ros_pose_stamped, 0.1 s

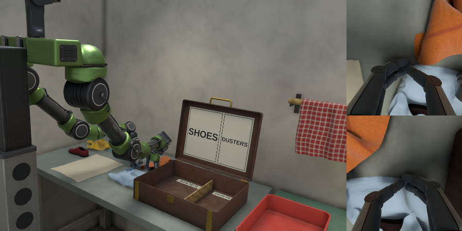R 665 -63 795, 0 0 -100, 0 -100 0, 0, tips 0 -7 143, 12 4 144, -12 8 144. L 680 76 797, 0 0 -100, 0 -100 0, 0, tips 0 5 144, 12 -1 146, -12 -2 145. Base. Camera -602 -1075 1532, 80 56 -23, 58 -81 5
right_pose: {position: {x: 0.6654, y: -0.0634, z: 0.7951}, orientation: {x: 1.000, y: -0.001, z: 0.002, w: 0.001}}
right_gripper: {position: 0.0000}
right_thumb: {thumb_x: 0.0000, thumb_y: -0.0070, thumb_z: 0.1426}
right_index: {index_x: 0.0115, index_y: 0.0042, index_z: 0.1440}
right_middle: {middle_x: -0.0115, middle_y: 0.0079, middle_z: 0.1443}
left_pose: {position: {x: 0.6796, y: 0.0765, z: 0.7966}, orientation: {x: 1.000, y: -0.002, z: -0.001, w: 0.002}}
left_gripper: {position: 0.0000}
left_thumb: {thumb_x: 0.0000, thumb_y: 0.0048, thumb_z: 0.1437}
left_index: {index_x: 0.0115, index_y: -0.0014, index_z: 0.1457}
left_middle: {middle_x: -0.0115, middle_y: -0.0018, middle_z: 0.1451}
base: {forward: 0.0000, left: 0.0000, turn_left: 0.000}

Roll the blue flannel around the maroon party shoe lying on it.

right_pose: {position: {x: 0.6640, y: -0.0635, z: 0.8005}, orientation: {x: 1.000, y: -0.001, z: 0.002, w: 0.001}}
right_thumb: {thumb_x: 0.0000, thumb_y: -0.0011, thumb_z: 0.1402}
right_index: {index_x: 0.0115, index_y: 0.0013, index_z: 0.1425}
right_middle: {middle_x: -0.0115, middle_y: 0.0019, middle_z: 0.1424}
left_pose: {position: {x: 0.6787, y: 0.0768, z: 0.8030}, orientation: {x: 1.000, y: 0.000, z: 0.001, w: 0.000}}
left_thumb: {thumb_x: 0.0000, thumb_y: -0.0047, thumb_z: 0.1391}
left_index: {index_x: 0.0115, index_y: 0.0067, index_z: 0.1418}
left_middle: {middle_x: -0.0115, middle_y: 0.0048, middle_z: 0.1417}
base: {forward: 0.0000, left: 0.0001, turn_left: 0.000}
